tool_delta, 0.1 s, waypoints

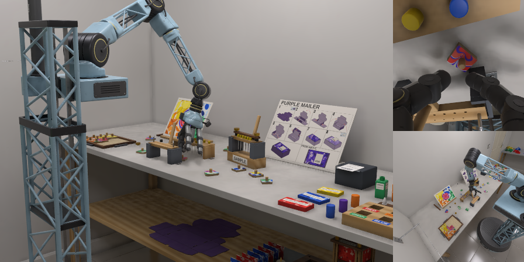R -64 520 2294, -32 94 -13, 40 1 -92, 19, tips 0 -23 175, 30 125 157, 0 20 178, -30 124 157. Camera 583, 0 19 98, 100 0 0

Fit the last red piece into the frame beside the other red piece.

R500500507500501500499t500500500i500501500m500499500r500500500
